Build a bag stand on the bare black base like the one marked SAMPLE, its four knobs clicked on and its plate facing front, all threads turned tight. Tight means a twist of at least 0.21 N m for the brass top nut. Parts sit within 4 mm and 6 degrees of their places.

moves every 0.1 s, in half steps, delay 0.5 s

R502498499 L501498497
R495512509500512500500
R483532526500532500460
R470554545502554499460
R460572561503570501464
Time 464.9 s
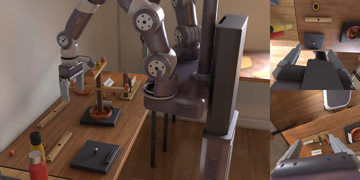C525 R518649680500600499460499408094e538536643 L438639539500600500540500592094e482530526

R456582567501580502500
R455586570501584502500
R455586570503584501500
R457586569503584501500
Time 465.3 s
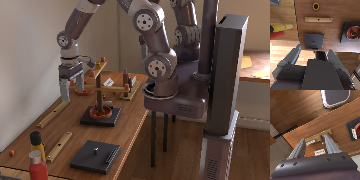C525 R516653684500600499447499415054e536539646 L438639539500600500540500592094e482530526

R459584563504580503500
R463578557504574503500
R471564542503560501500
R481548526503544501500
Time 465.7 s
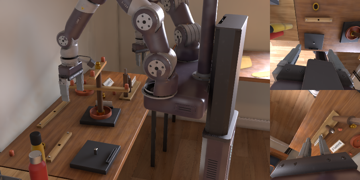C525 R507671698501600498410500457028e528556659 L438639539500600500540500592094e482530526

R491528513504526503500
hold
R500498500503502501500
hold
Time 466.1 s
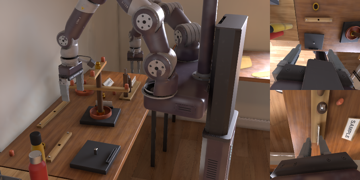C525 R499688711500600499401501511028e523578667 L438639539500600500540500592094e482530526

hold
R500498500
hold
hold
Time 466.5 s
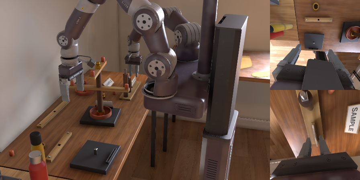C525 R497693713500600500404500526028e522588669 L438639539500600500540500592094e482530526

hold
hold
R501496497
R503494496
hold
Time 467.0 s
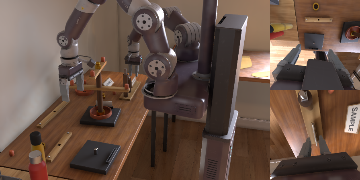C525 R497694714500600500403500526028e521588669 L438639539500600500540500592094e482530526

R501496497
hold
hold
hold
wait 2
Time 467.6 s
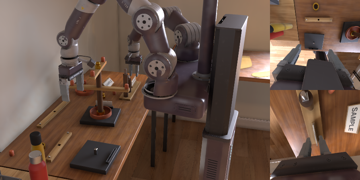C525 R497693713500600500403500526028e522587669 L438639539500600500540500592094e482530526

R498512496
R497526495
R497534495 L502500499
R499532498
R501526497
R501514497
R501506497
